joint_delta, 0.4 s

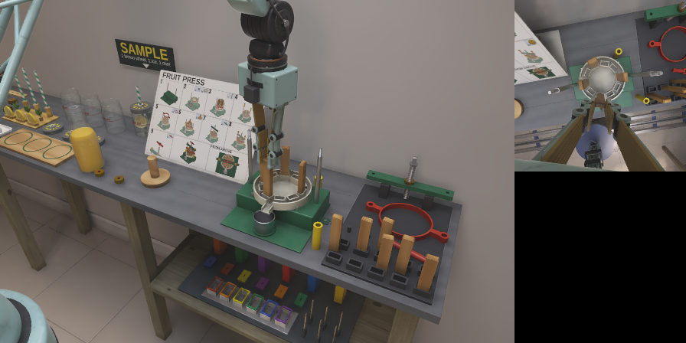R joints 15 32 110 0 39 3, 715 -179 195, -1 0 -100, -30 -95 0, 23. Torso joints 152. Camera -55 -586 737, 72 41 -56, 48 -88 -2

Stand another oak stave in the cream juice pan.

R500512509500478500496
